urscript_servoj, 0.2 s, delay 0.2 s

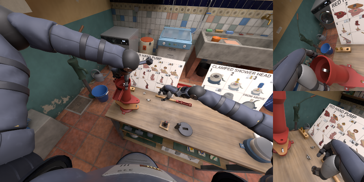R joints 51 58 -68 112 62 -37 36, 515 -133 142, -3 40 -92, 91 40 14, 17, tips 15 24 124, 15 70 125, 6 43 75, -10 40 66, -21 39 59. L joints 118 23 -115 114 77 -90 115, 501 115 277, -5 11 -99, -87 -50 -1, 85, tips 16 2 125, 24 -98 125, 7 -98 125, -10 -43 56, -22 -42 51. Torso joints 791. Base. Head 5 50. Camera 130 6 648, 64 5 -77, 8 -100 0
servoj([0.8903, 1.0099, -1.1837, 1.9632, 1.0798, -0.6510, 0.6324]) # right
rq_move(210) # right
set_thumb([0.015, 0.024, 0.124]) # right
set_index([0.015, 0.070, 0.125]) # right
set_middle([0.006, 0.043, 0.075]) # right
set_ring([-0.010, 0.040, 0.066]) # right
set_little([-0.021, 0.039, 0.059]) # right
servoj([2.0612, 0.4039, -2.0117, 1.9905, 1.3436, -1.5744, 2.0146]) # left
rq_move(28) # left
set_thumb([0.016, 0.002, 0.125]) # left
set_index([0.024, -0.098, 0.125]) # left
set_middle([0.007, -0.098, 0.125]) # left
set_ring([-0.010, -0.043, 0.056]) # left
set_little([-0.022, -0.042, 0.051]) # left
set_torso([0.791])
set_base([0.000, 0.000, 0.0000])
set_head([0.0797, 0.8710])

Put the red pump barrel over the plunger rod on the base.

servoj([0.8879, 1.0147, -1.1827, 1.9698, 1.0764, -0.6492, 0.6356]) # right
set_ring([-0.010, 0.040, 0.065]) # right
servoj([2.0343, 0.3932, -2.0337, 1.9995, 1.3136, -1.5582, 2.0488]) # left
rq_move(67) # left
set_thumb([0.016, -0.039, 0.123]) # left
set_index([0.022, -0.077, 0.127]) # left
set_middle([0.006, -0.077, 0.123]) # left
set_base([0.000, 0.000, 0.0002])
set_head([0.0818, 0.8709])
